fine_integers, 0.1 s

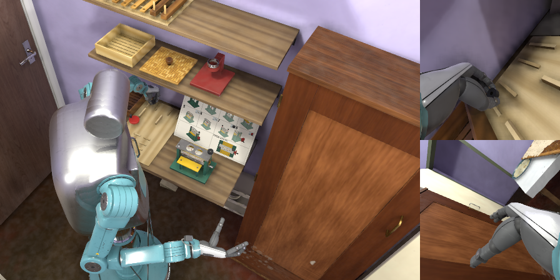R 396 -348 312, 87 48 14, 50 -81 -31, 96, tips 15 -12 123, 21 106 124, 4 106 125. L 316 647 36, 0 1 -100, -84 -54 -1, 21, tips 15 -29 124, 21 -64 126, 4 -65 125. Base. Camera 44 -839 1534, 26 58 -77, 95 -31 8
39569,-34788,31241,-17344,-1633,-18262,9600,1501,-1200,12308,2122,10563,12425,403,10632,12533,31566,64658,3622,-27483,15057,-7,2076,1474,-2876,12439,2148,-6412,12577,407,-6491,12495,0,0,0

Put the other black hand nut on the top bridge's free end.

39546,-34813,31243,-17341,-1632,-18264,9600,1500,-1198,12309,2123,10560,12426,403,10630,12534,32630,62881,7520,-26948,14681,-281,601,1630,-4137,12139,2106,-5600,12388,419,-6154,12352,12,-4,-1
